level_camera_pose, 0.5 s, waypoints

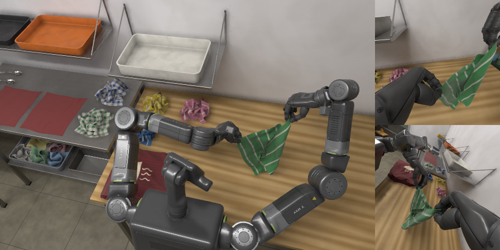R 290 939 749, -17 98 -6, -82 -11 56, 0, tips 14 46 121, 22 57 126, 4 51 124, -13 50 122, -28 52 110. L 98 1036 742, 57 82 -6, -15 4 -99, 0, tips 15 -44 122, 20 -58 125, 5 -55 124, -13 -52 122, -27 -55 110. Base. Camera 1293, -8 78 63, 99 10 0
R572735437483598494418489556000t500500500i500500500m500500500r500500500l500500500 L524759435557582494485504401000t500500500i500500500m500500500r500500500l500500500 B500500500

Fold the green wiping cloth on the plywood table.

R579742433486599499417489555000t503513494i498486495m500498499 L524749421535594503491506401000t502486494i500512496m500504498l500501500
